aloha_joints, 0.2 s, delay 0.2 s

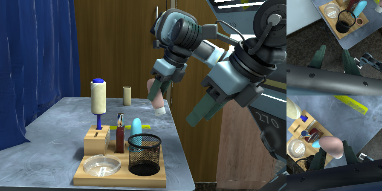R joints 158 27 -99 117 -80 103 -43, 463 -146 187, 28 -35 -89, -79 -62 0, 40. L joints 143 62 -79 122 108 -70 5, 479 173 224, 30 -51 -80, -86 -51 0, 42. Torso joints 249. Base. Camera 712 589 373, -26 -94 -24, -96 27 3
[2.501, 1.074, -1.387, 2.133, 1.881, -1.226, 0.088, 0.38, 2.766, 0.474, -1.726, 2.040, -1.399, 1.794, -0.757, 0.36, 0.249, 0.000, 0.000, 0.000]

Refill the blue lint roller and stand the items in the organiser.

[2.496, 1.075, -1.390, 2.134, 1.878, -1.222, 0.087, 0.38, 2.756, 0.354, -1.813, 2.150, -1.614, 1.767, -0.747, 0.35, 0.251, 0.000, 0.000, 0.000]
